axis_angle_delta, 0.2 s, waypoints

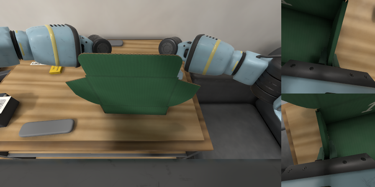R 486 -107 841, -42 1 -91, 3 100 0, 9. L 517 147 835, -24 0 -97, 3 100 -1, 10. Base. Head 0 55. Camera 188 0 1290, 58 0 -82, 0 -100 0

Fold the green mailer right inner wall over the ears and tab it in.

right position: -0.2 0.2 -0.8; rotation: 0.10 0.99 0.04 1.5; gripper: 0.0
left position: 0.1 -0.1 -0.2; rotation: 0.03 -0.01 1.00 0.5; gripper: 0.5
base: 0.0 0.0 0.0
head: -0.1 0.0
